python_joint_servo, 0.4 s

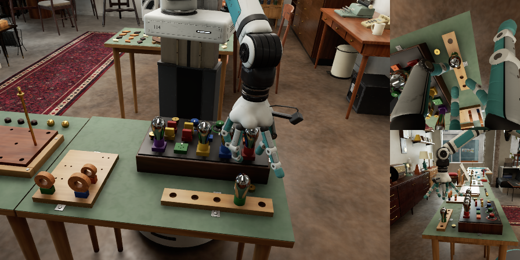R joints -34 60 64 0 55 94, 632 381 193, 1 0 -100, 49 -87 0, 47, tips 0 -32 147, 109 -35 133, 19 25 146, -19 26 146, -109 -35 132. Torso joints 812. Base. Camera 1265 424 633, -82 -23 -53, -29 96 3
arm.servo_j([-0.586, 1.053, 1.112, 0.001, 0.967, 1.645])
arm.gripper.move(0.047)
arm.move_thumb(0.000, -0.032, 0.147)
arm.move_index(0.109, -0.035, 0.133)
arm.move_middle(0.019, 0.025, 0.146)
arm.move_ring(-0.019, 0.026, 0.146)
arm.move_little(-0.109, -0.035, 0.132)
torso.move(0.812)
base.move(0.000, 0.000, 0.000)

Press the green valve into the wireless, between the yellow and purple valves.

arm.servo_j([-0.586, 1.159, 1.068, 0.004, 0.909, 1.154])
arm.gripper.move(0.048)
arm.move_thumb(0.000, -0.031, 0.146)
arm.move_index(0.113, -0.037, 0.129)
arm.move_middle(0.019, 0.026, 0.146)
arm.move_ring(-0.018, 0.026, 0.146)
arm.move_little(-0.113, -0.037, 0.129)
